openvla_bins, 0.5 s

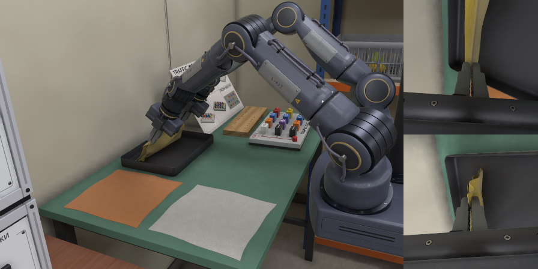R -79 -51 1373, -48 69 54, 76 64 -14, 3. L -165 17 1216, -48 69 55, 76 64 -14, 2. Base. Camera 550, -4 -93 -37

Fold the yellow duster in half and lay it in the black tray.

104 94 126 135 123 142 8 104 94 127 135 124 141 4 128 128 128
